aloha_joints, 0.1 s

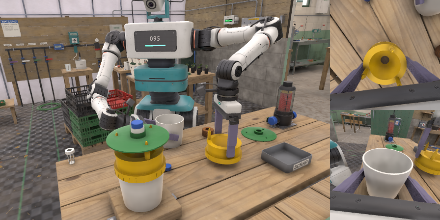R joints 39 8 -48 64 -77 83 -89, 379 111 53, -47 81 -34, 87 50 -1, 109. L joints 103 52 -122 92 -82 68 -36, 488 322 70, 0 0 -100, -95 -31 0, 117. Torso joints 356. Base. Camera 1212 280 452, -92 -21 -34, -21 98 -3
[1.796, 0.906, -2.121, 1.609, -1.433, 1.195, -0.622, 0.91, 0.681, 0.142, -0.841, 1.115, -1.342, 1.448, -1.559, 0.85, 0.356, 0.000, 0.000, 0.000]

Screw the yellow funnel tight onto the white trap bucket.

[1.875, 0.918, -2.096, 1.682, -1.409, 1.273, -0.446, 0.86, 0.681, 0.142, -0.840, 1.116, -1.342, 1.448, -1.558, 0.81, 0.356, 0.000, 0.000, 0.000]
